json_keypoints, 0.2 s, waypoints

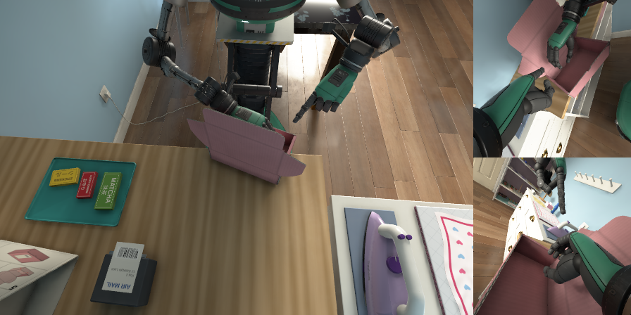R 449 56 912, 18 38 -91, 36 83 42, 28, tips 15 26 124, 21 69 125, 4 68 125, -12 69 122, -28 71 109. L 373 209 989, -4 2 -100, -77 64 5, 0, tips 32 -83 88, 27 -143 98, 5 -40 64, -10 -38 59, -21 -38 54. Base. Camera 861 28 1551, -47 -6 -88, -10 99 -2
{"right": {"points": [427.8, 11.0, 1021.0, 440.2, 36.5, 902.0, 457.5, 76.2, 921.8], "thumb": [15.1, 26.0, 124.0], "index": [21.2, 69.0, 125.4], "middle": [4.0, 68.4, 125.4], "ring": [-12.2, 68.9, 121.7], "little": [-27.7, 71.1, 109.5]}, "left": {"points": [378.0, 205.7, 1108.6, 365.3, 215.0, 989.2, 380.7, 202.2, 988.3], "thumb": [31.6, -83.0, 87.8], "index": [26.8, -143.0, 97.8], "middle": [5.5, -40.2, 63.7], "ring": [-9.8, -37.5, 58.7], "little": [-21.2, -38.0, 54.1]}, "base": [0.0, 0.0, 0.000]}

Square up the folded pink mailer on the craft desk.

{"right": {"points": [417.9, -12.2, 1019.6, 432.9, 14.9, 901.2, 453.9, 52.3, 922.0], "thumb": [15.1, 26.1, 124.1], "index": [21.1, 69.3, 125.4], "middle": [4.1, 68.2, 125.4], "ring": [-12.2, 69.2, 121.8], "little": [-26.9, 70.7, 110.0]}, "left": {"points": [378.1, 205.8, 1109.2, 365.6, 214.0, 989.8, 381.0, 201.2, 988.9], "thumb": [31.6, -83.0, 87.9], "index": [26.8, -146.2, 93.5], "middle": [5.5, -40.5, 63.8], "ring": [-9.6, -37.1, 58.9], "little": [-20.4, -37.7, 54.3]}, "base": [-0.1, 0.1, 0.000]}
